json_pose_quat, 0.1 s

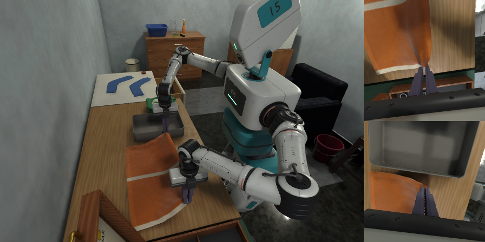R 431 -167 889, 0 -1 -100, -100 -4 0, 3. L 402 281 890, 0 1 -100, -100 -5 0, 8. Base. Camera 522 726 1592, -16 -80 -58, -98 18 2
{"right": {"position": [0.431, -0.167, 0.889], "rotation": [0.003, 0.722, -0.692, 0.003], "gripper": 0.003}, "left": {"position": [0.402, 0.281, 0.890], "rotation": [0.001, -0.725, 0.688, 0.003], "gripper": 0.008}, "base": [0.000, 0.000, 0.000]}

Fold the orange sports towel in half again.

{"right": {"position": [0.431, -0.167, 0.891], "rotation": [0.003, 0.725, -0.689, 0.003], "gripper": 0.001}, "left": {"position": [0.401, 0.281, 0.892], "rotation": [0.000, -0.725, 0.689, 0.004], "gripper": 0.005}}
